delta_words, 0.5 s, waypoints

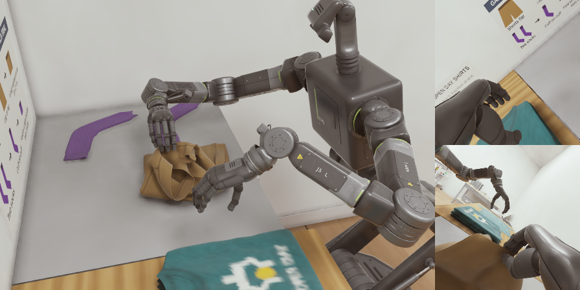R -179 796 1378, 13 80 -59, 17 -60 -78, 0, tips 17 50 119, 23 61 127, 4 58 125, -12 52 122, -27 53 109. L -42 753 1026, -26 97 -2, 96 26 8, 59, tips 15 -10 124, 21 -84 126, 4 -84 125, -13 -84 122, -28 -86 109. Base. Camera 1746, -3 50 87, 100 5 0

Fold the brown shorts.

R left 8 down 12 away 40 tipnear 10 tipright 3t505529480i496470486m501488494r500500500l500500500 L right 0 open 1t500500500i500500500m500500500r500499500l500500500 B500500500
